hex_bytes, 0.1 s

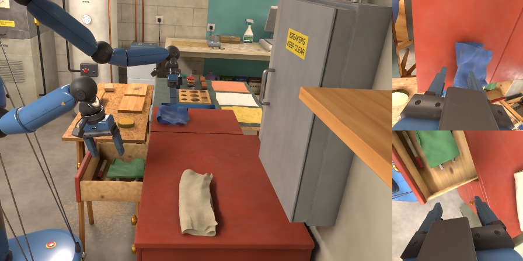R -248 528 1004, 24 96 15, 97 -21 -15, 79. L -73 547 1582, 9 93 -36, 5 -36 -93, 52. Base. Camera 1530, 2 40 92, 100 -6 0

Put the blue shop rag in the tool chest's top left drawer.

79F8007F680381F7F72838018038377F37FA7FC729800800800
